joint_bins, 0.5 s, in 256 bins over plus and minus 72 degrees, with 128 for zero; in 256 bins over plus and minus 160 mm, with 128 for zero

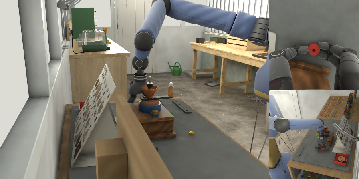R joints 111 38 -126 104 -65 11 -34, 762 -254 14, 0 0 -100, -99 -13 0, 26, tips 0 -28 158, 15 20 160, -15 20 160. Torso joints 594. Base. Camera 1203 888 487, -33 -91 -27, -94 34 -1

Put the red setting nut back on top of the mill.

136 128 128 129 125 134 116 14 128 131 128 128 125 127 128 125 127 128 128 128 128
